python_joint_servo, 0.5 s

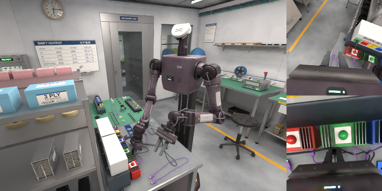R joints 14 0 -34 69 14 -70 40, 516 -62 34, 25 -9 -96, -33 -94 0, 12. L joints -1 18 -10 114 -28 -69 45, 537 180 236, 62 -5 -79, -3 -100 4, 26. Torso joints 922. Base. Camera 1000 537 790, -66 -66 -36, -70 71 -2
right.servo_j([0.237, 0.001, -0.602, 1.200, 0.245, -1.225, 0.699])
right.gripper.move(0.012)
left.servo_j([-0.009, 0.306, -0.171, 1.981, -0.487, -1.202, 0.789])
left.gripper.move(0.026)
torso.move(0.922)
base.move(0.000, 0.000, 0.000)

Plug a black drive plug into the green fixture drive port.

right.servo_j([0.273, -0.008, -0.594, 1.143, 0.239, -1.191, 0.698])
right.gripper.move(0.000)
left.servo_j([0.001, 0.303, -0.174, 1.968, -0.487, -1.203, 0.788])
